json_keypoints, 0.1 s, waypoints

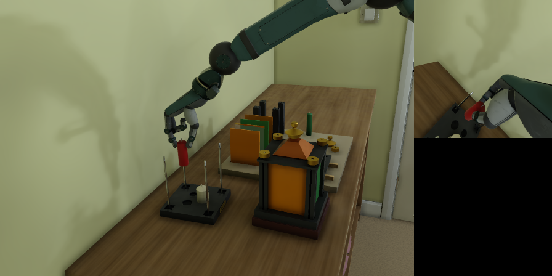R 780 -150 976, 3 8 -100, 94 -34 0, 10, tips 15 29 124, 15 63 125, 7 44 63. Base. Camera 750 738 1353, -4 -92 -38, -100 6 -6
{"arm": {"points": [776.4, -159.6, 1095.5, 766.1, -144.5, 975.9, 794.2, -154.7, 975.9], "thumb": [15.3, 28.8, 123.8], "index": [15.2, 63.3, 125.0], "middle": [6.7, 44.0, 62.8]}, "base": [0.0, 0.0, 0.000]}

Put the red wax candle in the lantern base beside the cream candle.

{"arm": {"points": [776.1, -162.6, 1067.2, 770.8, -149.1, 947.7, 789.5, -156.1, 947.7], "thumb": [16.1, 39.1, 122.1], "index": [16.5, 54.4, 122.9], "middle": [6.7, 44.0, 62.7]}, "base": [0.0, 0.0, -0.001]}
